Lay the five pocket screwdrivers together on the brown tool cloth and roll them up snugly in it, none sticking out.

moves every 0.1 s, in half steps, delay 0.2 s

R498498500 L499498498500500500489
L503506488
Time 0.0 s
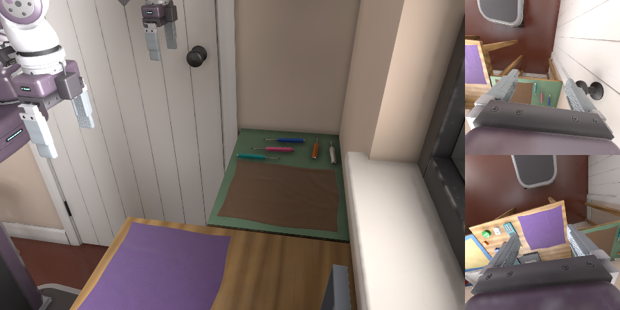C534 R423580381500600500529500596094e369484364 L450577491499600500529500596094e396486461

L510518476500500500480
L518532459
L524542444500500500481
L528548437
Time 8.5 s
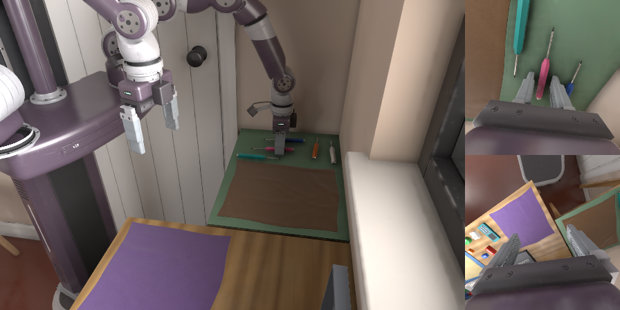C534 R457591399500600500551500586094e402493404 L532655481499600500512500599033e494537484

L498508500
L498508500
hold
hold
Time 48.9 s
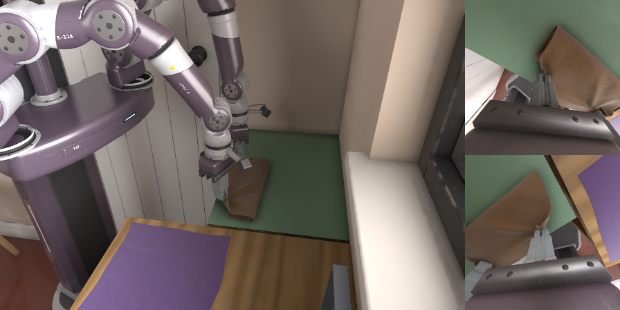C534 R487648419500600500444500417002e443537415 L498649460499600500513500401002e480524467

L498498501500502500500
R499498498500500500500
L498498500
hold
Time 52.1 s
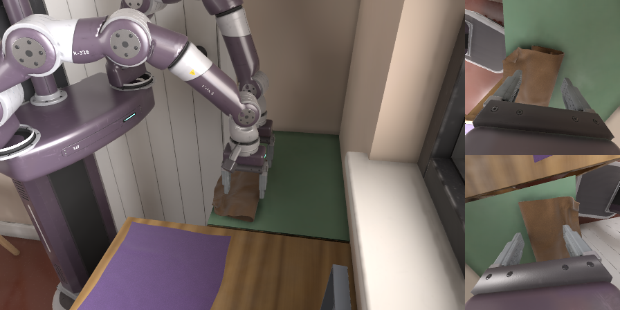C534 R503645419499600500403499523080e449545414 L510647452500600500597500477079e482526464

R498518500 L500516498
R500502500500500498476 L500504498500500498478
R502500499 L502498499
R503500497500500500490 L502498499500500500490
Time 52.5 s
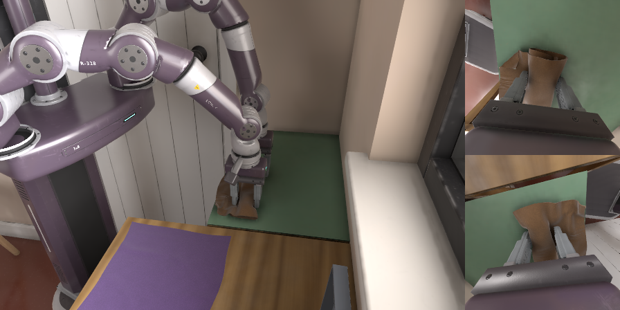C534 R504652419500600500403500523046e451551414 L510654452499600500597501477057e485532463

R502500499500500500490 L502500499
R502500499500500500494 L504500499499500498490
R502500499
R502500499500500500492 L502498499500500500490
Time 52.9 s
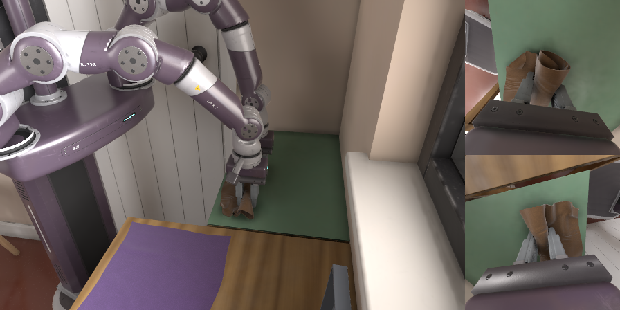C534 R505652418500600500403500523026e451552414 L511654451499600500597501477036e485532463

L502498499500500500490
R502502499 L502500499500500500493
hold
hold
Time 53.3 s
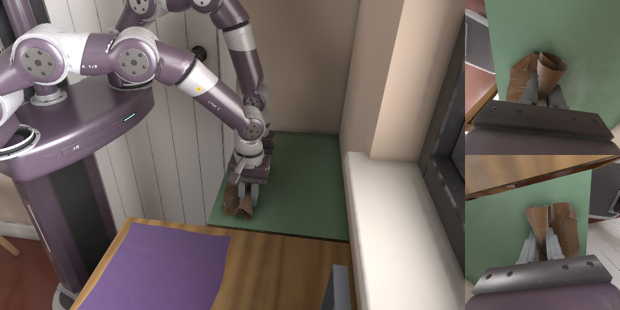C534 R505652418499600500403499523019e452552414 L512654451500600500597500477020e485532463

hold
R498498500499500498500 L498496500500500498500
R502480499499500494500 L502478499499500494500
R511458497498500489500 L511458498498500489500
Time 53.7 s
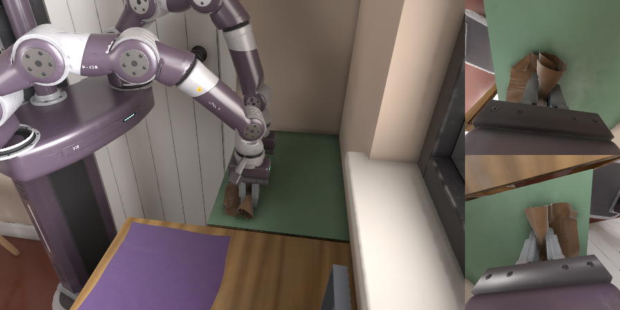C534 R506652418499600500403499523019e452553414 L512654451500600500597500477020e485533463

R522448493496500483500 L522450495496500483500
R533452491494500474500 L532452493494498474500
R542460489493500468500 L541460491493500468500
R548466489492500465500 L548466489494500466500
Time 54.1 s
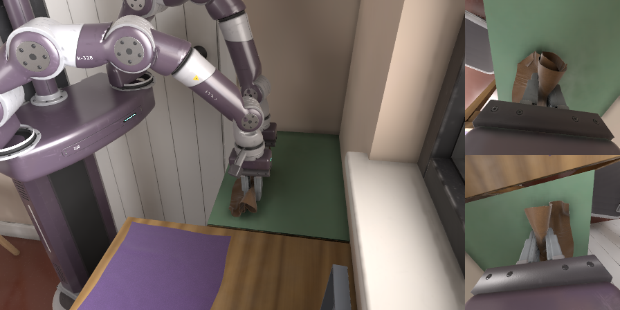C534 R509645417508600498403508523019e449546414 L515647451508600498597492477020e482526464

R550480487490500465506 L553480486492500465500
R546496488492500465500 L548494487492500465500
R524512495496500474500 L524512495496500474500
R496524501497500487500 L496524501497500487500
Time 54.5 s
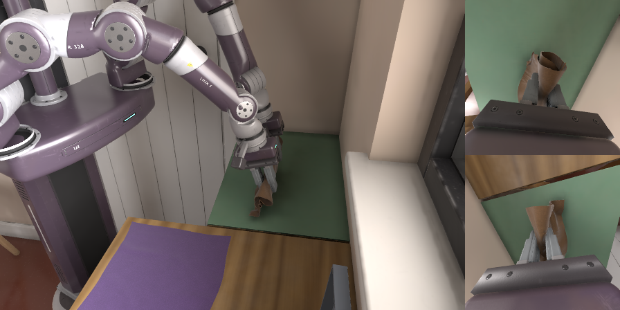C534 R519639415532594492408533522018e447541414 L526641448532594492592467478020e474526467

R478530505499500496500 L479528503
R470528505502500500500 L470528507502500500500
R464526506501500504500 L463528508503500505500
R461524507502500509500e495504503 L461526507502500509500e503504497
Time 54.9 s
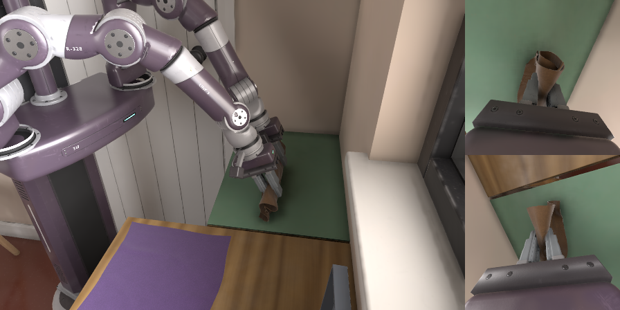C534 R521644415543590490413544521018e446545415 L527645448543590489587455479020e463538471

R459522507503500513500 L459522507503498513500
R463518508505500515500 L463518508503500515500
R476510505503500511500 L476510505502500511500
R489502502 L489502502
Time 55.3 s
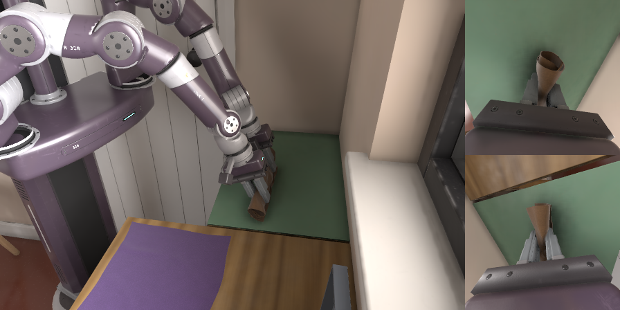C534 R513649416538592491410539521018e445545416 L520651449538592491590461479020e463539471

hold
hold
R499498498500500500518 L498498501502500500516
R500496498 L500496500
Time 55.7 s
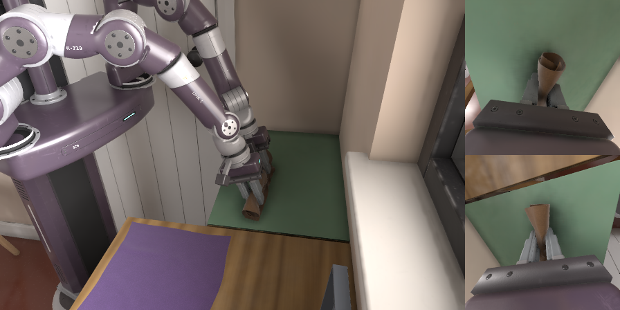C534 R510651417533594493408534522018e446545416 L517652450534594492591465479020e465538470

R502490499500500500512 L502490499500500500524
R496474501 L494476501
R485460501500500500506 L485460503500500500507
R475450494499500504500 L479450511501500504500
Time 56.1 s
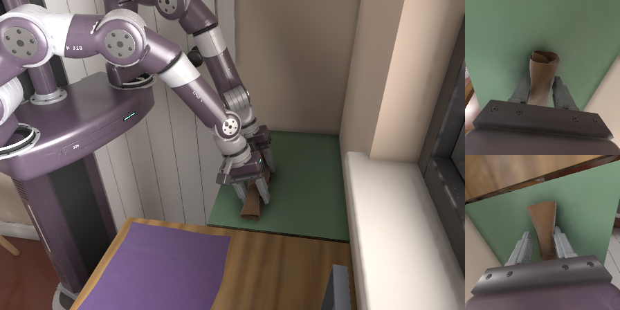C534 R511650417533594493408534522044e446544416 L517652450533594492592466478044e466537469

R472448489500500508506 L476450521502500509506
R473454485503500511500 L482456524502500511500
R474462481503500511500 L484464525503500511500
R476464482503500511500 L484466525503500513500
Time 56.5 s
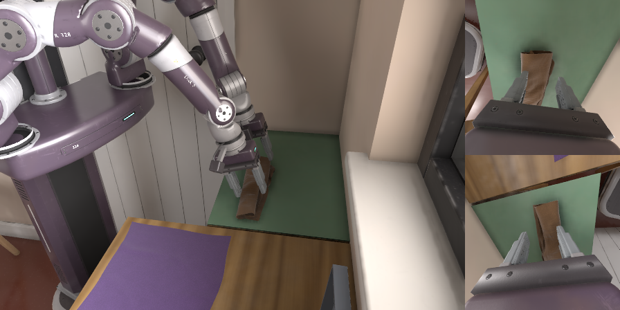C534 R506640416530595493407531522056e442535415 L514642453530595493592469478057e465525470

R476466482503500513504 L484464525503500513503
R477468484502500511500 L488468524503500511500
R482474488502500509500 L489476518502500509500
R482478488502500509500 L488482518502500507500
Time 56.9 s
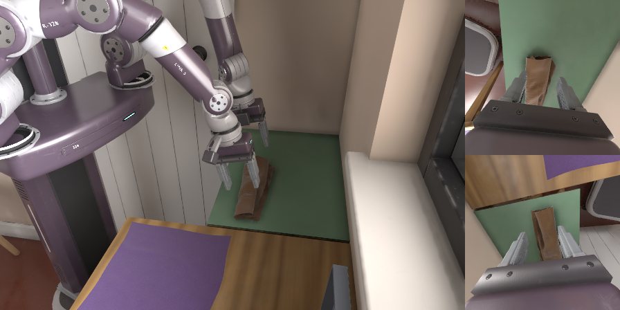C534 R501632412522597495405522522060e439528412 L511634459522597494595478478060e473512471

R484478488501500506500 L488480516502500507500
R487484493501500504500 L490484508
L493494502500500502500
R498496500
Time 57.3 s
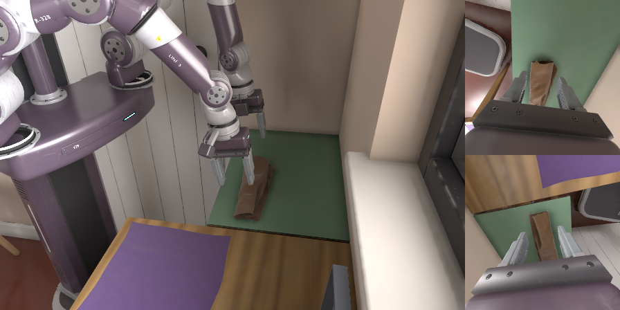C534 R497627410516599497404517523060e437524410 L509629463517599497596483477060e474507472

L500498500
hold
hold
hold
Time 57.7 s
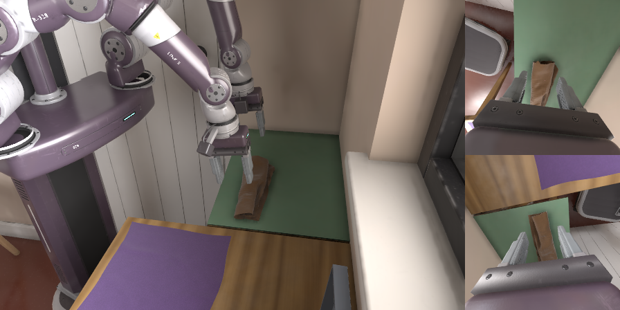C534 R497627409515599497404515523060e437523410 L508629463516599497596484477060e474506473

hold
R497500497
hold
R499498498
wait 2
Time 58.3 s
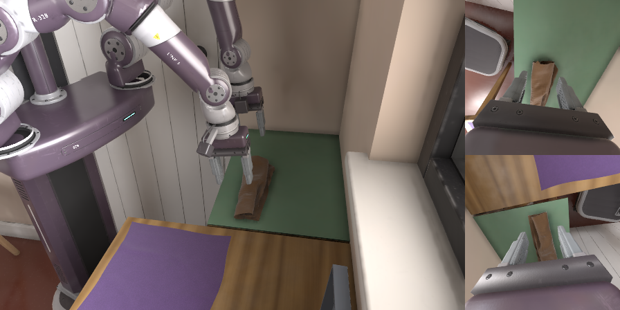C534 R497627409515599497404515523060e437524409 L508628463516599497596484477060e474506473

hold
hold
hold
hold
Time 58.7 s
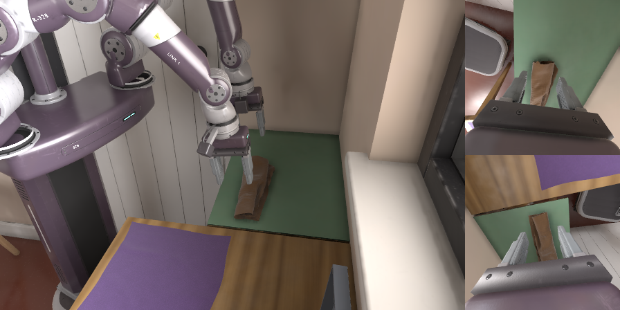C534 R497627409515599497404515523060e437524409 L508628463516599497596484477060e474506473

hold
hold
hold
hold
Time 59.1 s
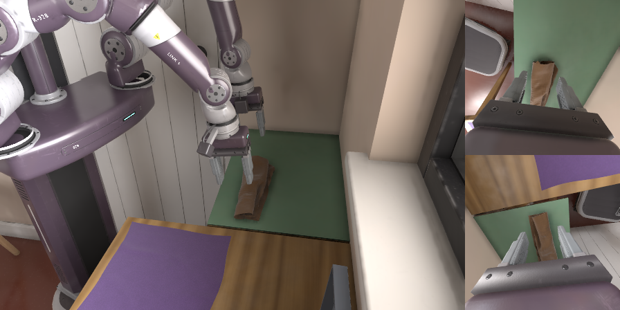C534 R497627409515599497404515523060e437524409 L508628463516599497596484477060e474506473

done
